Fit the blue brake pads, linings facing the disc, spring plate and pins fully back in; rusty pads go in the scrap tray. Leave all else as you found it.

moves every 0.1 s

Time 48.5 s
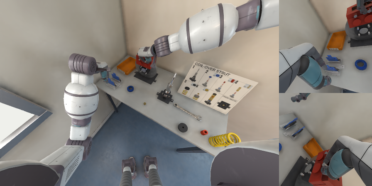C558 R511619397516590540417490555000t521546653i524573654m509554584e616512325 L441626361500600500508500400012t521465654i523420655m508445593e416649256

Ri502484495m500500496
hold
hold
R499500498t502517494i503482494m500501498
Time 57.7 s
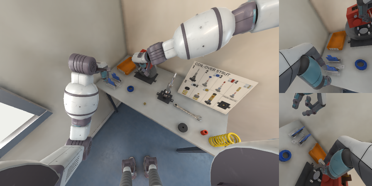C558 R502619383516590540417490555000t520547653i524571655m509556579e613512327 L441626361500600500508500400012t521465654i523420655m508445593e416649256

Rt501490500i499510500m500500502
R500497500t501488500i498514500m500498509
R500491500t501489500i499510500m500499506
R499485508m500499509
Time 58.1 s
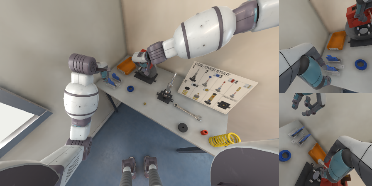C558 R502617383516590540417490555013t521535653i523584655m509554585e613511327 L441626361500600500508500400012t521465654i523420655m508445593e416649256

R497482522m500500507
R495485536e487489504
R494493545
R495499542
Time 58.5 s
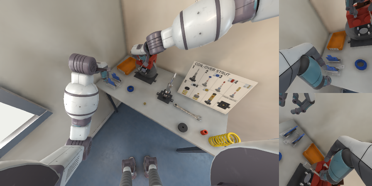C558 R500612395516590540417490555017t521532653i523585655m509554592e608507328 L441626361500600500508500400012t521465654i523420655m508445593e416649256

R496500531m500500501
R498499516e495505504
hold
hold
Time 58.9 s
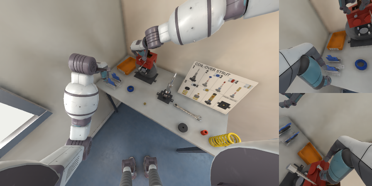C558 R499612403516590540417490555017t521532653i523585655m509554593e605507330 L441626361500600500508500400012t521465654i523420655m508445593e417649256

hold
hold
hold
hold
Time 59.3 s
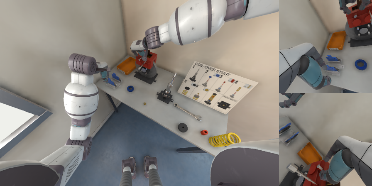C558 R499612403516590540417490555017t521532653i523585655m509554593e605507330 L441626361500600500508500400012t521465654i523420655m508445593e416649256

R500503501t500502500i500497500
R501507501t500504500i500496500
R501513502i500496500
R500517502t500503500i501496500
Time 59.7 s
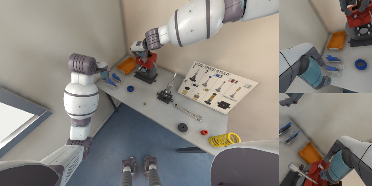C558 R499614404516590540417490555013t522534653i523582655m509554593e605509331 L441626361500600500508500400012t521465654i523420655m508445593e416649256

R500515502t500503500i501496500
R500511501i501496500
Rt500503500i500496500
Rt500503500i500496500
